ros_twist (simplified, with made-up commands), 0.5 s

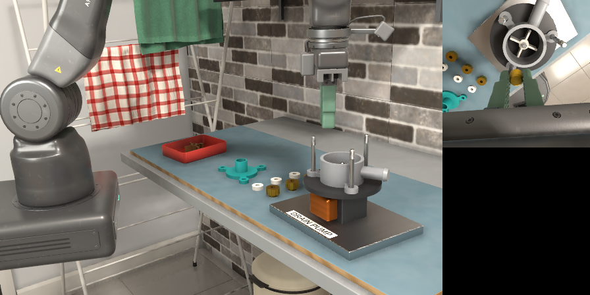R 553 -168 197, -1 1 -100, -24 -97 -1, 17. Camera 257 -953 408, 13 95 -29, 99 -16 -6

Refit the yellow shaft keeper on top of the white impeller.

twist: {linear: {x: 0.030, y: -0.034, z: -0.100}, angular: {x: 0.00, y: 0.00, z: 0.00}}
gripper: {position: 0.000}
